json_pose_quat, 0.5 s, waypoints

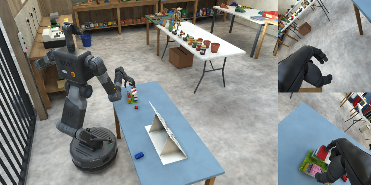R 381 -287 125, -3 4 -100, 64 -77 -5, 48, tips 15 4 123, 14 91 124, 6 43 74, -10 40 66, -21 39 60. L 361 340 172, 0 0 -100, -91 42 0, 41, tips 15 -19 124, 24 -74 125, 6 -75 125, -10 -40 66, -21 -39 60. Base. Camera -1116 -1297 1260, 71 43 -56, 50 -87 -3
{"right": {"position": [0.381, -0.287, 0.125], "rotation": [0.026, -0.940, -0.340, 0.009], "gripper": 0.048, "thumb": [0.015, 0.004, 0.123], "index": [0.014, 0.091, 0.124], "middle": [0.006, 0.043, 0.074], "ring": [-0.010, 0.040, 0.066], "little": [-0.021, 0.039, 0.060]}, "left": {"position": [0.361, 0.340, 0.172], "rotation": [0.001, 0.537, -0.844, 0.001], "gripper": 0.041, "thumb": [0.015, -0.019, 0.124], "index": [0.024, -0.074, 0.125], "middle": [0.006, -0.075, 0.125], "ring": [-0.010, -0.040, 0.066], "little": [-0.021, -0.039, 0.060]}, "base": [0.000, 0.000, 0.000]}

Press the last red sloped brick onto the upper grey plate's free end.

{"right": {"position": [0.377, -0.285, 0.112], "rotation": [0.037, -0.940, -0.339, 0.018], "gripper": 0.047, "thumb": [0.015, 0.005, 0.123], "index": [0.015, 0.090, 0.124], "little": [-0.021, 0.039, 0.059]}, "left": {"position": [0.360, 0.340, 0.172], "index": [0.024, -0.075, 0.125]}}
